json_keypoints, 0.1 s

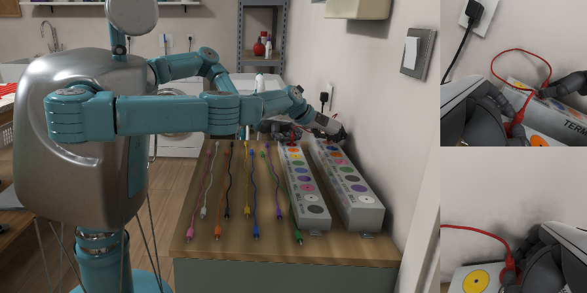R 725 153 70, 29 56 -78, 88 -47 -1, 6, tips 17 31 107, 18 60 108, 7 45 63. L 621 198 44, 41 -84 -35, -90 -44 -1, 7, tips 19 -30 106, 18 -59 108, 6 -45 63. Base. Camera 445 -842 436, -7 93 -37, 100 7 0
{"right": {"points": [690.7, 86.5, 163.5, 714.0, 159.3, 70.0, 736.9, 147.0, 69.8], "thumb": [17.2, 31.1, 106.8], "index": [18.4, 59.5, 107.7], "middle": [6.8, 44.8, 63.0]}, "left": {"points": [571.3, 299.1, 86.0, 608.7, 192.2, 44.2, 632.9, 203.9, 44.4], "thumb": [19.1, -30.4, 106.4], "index": [18.3, -59.4, 108.0], "middle": [6.1, -45.2, 62.6]}, "base": [0.0, 0.0, 0.000]}

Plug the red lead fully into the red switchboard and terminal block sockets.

{"right": {"points": [692.6, 91.4, 172.7, 713.7, 163.5, 77.8, 740.8, 148.6, 77.6], "thumb": [17.2, 27.7, 106.7], "index": [17.5, 63.2, 107.9], "middle": [6.8, 42.8, 70.0]}, "left": {"points": [585.6, 302.0, 95.3, 604.1, 193.0, 46.2, 633.0, 202.1, 46.4], "thumb": [18.9, -28.7, 106.4], "index": [18.0, -62.1, 108.0], "middle": [6.1, -45.2, 63.6]}, "base": [-0.1, -0.1, 0.000]}
